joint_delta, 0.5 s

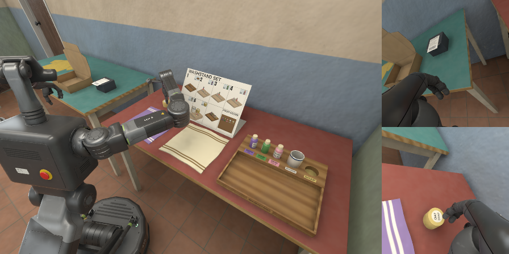R joints 107 56 -87 84 84 -62 14, 634 -313 94, -1 0 -100, 96 27 -1, 73, tips 15 3 125, 24 91 126, 6 91 125, -10 41 66, -22 39 60. L joints 121 78 -80 132 83 -87 53, 418 295 169, 0 0 -100, -100 0 0, 57, tips 15 -11 124, 24 -83 125, 6 -83 126, -10 -40 66, -22 -39 59. Torso joints 160. Base. Camera -359 -651 707, 76 14 -64, 16 -99 -2

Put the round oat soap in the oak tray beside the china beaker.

R464388507355490535465501t500499500i500500500m500500500r500500500l500500500 L501501501501501499500501t500500500i500500500m500500500r500500499l501499499 B500500500
